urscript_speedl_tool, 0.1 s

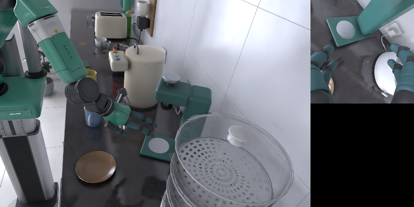R 7 545 589, 67 71 22, 71 -52 -49, 110, tips 18 -63 147, 18 63 147, -18 63 147, -18 -63 147. Camera 1622, 7 58 81, 99 -12 0

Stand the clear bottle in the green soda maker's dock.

speedl(in_tool([0.065, -0.180, 0.045, 0.46, 0.44, 0.11]), a=5)
rq_move(33)
set_thumb([0.000, 0.000, 0.000])
set_index([0.000, 0.000, 0.000])
set_middle([0.000, 0.000, 0.000])
set_ring([0.000, 0.000, 0.000])
